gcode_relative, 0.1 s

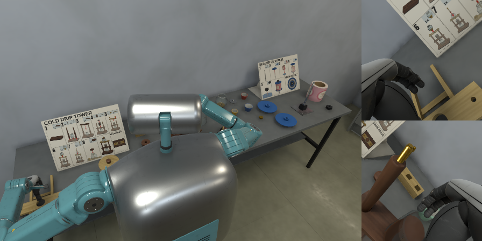R 468 -270 238, -3 -1 -100, 97 25 -4, 62, tips 15 7 125, 21 83 126, 4 84 126. L 439 509 109, 0 -1 -100, -100 -4 0, 78, tips 15 0 124, 21 -93 126, 4 -93 125. Base. Camera -396 171 1104, 68 -33 -65, -42 -91 2

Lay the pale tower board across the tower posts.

T1 G91 G1 X-9.7 Y-3.0 Z11.6 A0.0 B0.0 C0.0 S74.7
T1 M100 (thumb) 0.0 1.3 0.1
T2 G91 G1 X0.2 Y4.1 Z-9.8 A-0.1 B0.3 C-0.6 S78.2
